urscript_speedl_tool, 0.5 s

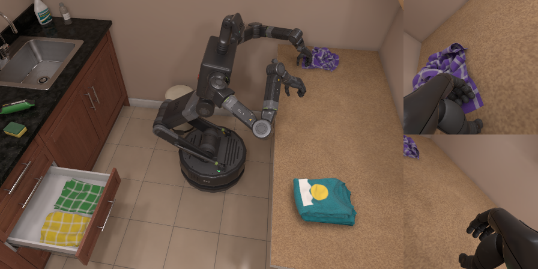R 464 1141 1263, 14 99 1, 99 -14 8, 39, tips 15 20 125, 21 74 125, 4 74 125, -13 74 122, -28 77 109. L 636 1291 1712, -10 99 0, -99 -10 5, 39, tips 15 -20 124, 21 -74 125, 4 -74 125, -13 -74 122, -28 -77 110. Base. Camera 2130, -2 76 65, 100 3 0

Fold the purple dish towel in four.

speedl(in_tool([0.000, 0.000, 0.000, 0.00, 0.00, 0.00]), a=5) # right
rq_move(152) # right
set_thumb([0.000, 0.000, 0.000]) # right
set_index([0.000, 0.000, 0.000]) # right
set_middle([0.000, 0.000, 0.000]) # right
set_ring([0.000, 0.000, 0.000]) # right
set_little([0.000, 0.000, 0.000]) # right
speedl(in_tool([0.023, 0.004, 0.005, 0.00, 0.00, 0.01]), a=5) # left
rq_move(151) # left
set_thumb([0.000, 0.000, 0.000]) # left
set_index([-0.002, 0.000, 0.002]) # left
set_middle([0.000, -0.003, 0.000]) # left
set_ring([0.000, 0.000, 0.000]) # left
set_little([0.000, 0.000, 0.000]) # left
set_base([0.000, 0.000, 0.000])
